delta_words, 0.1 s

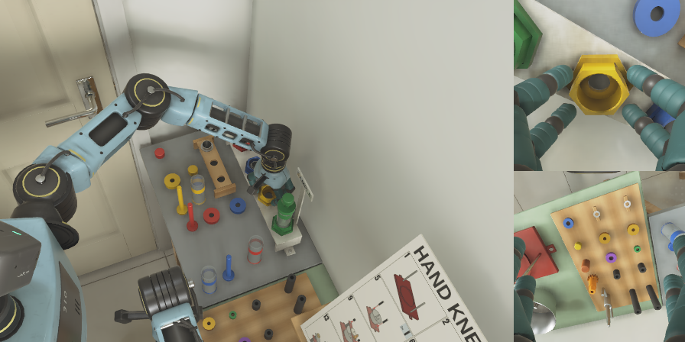R -98 1026 269, 0 100 0, -8 0 100, 112, tips 19 -66 131, 19 66 131, -19 66 131, -19 -66 131. L 96 1232 687, 0 100 0, -78 0 62, 41, tips 19 29 130, 19 -28 131, -19 -28 131, -19 28 131. Base. Camera 1308, 4 85 52, 100 -5 0

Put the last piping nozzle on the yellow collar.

R left 1i500500500m500500500 L left 9 up 24 away 9 cw 1 open 3t499501501i500498500m500498500r500502500 B500500500
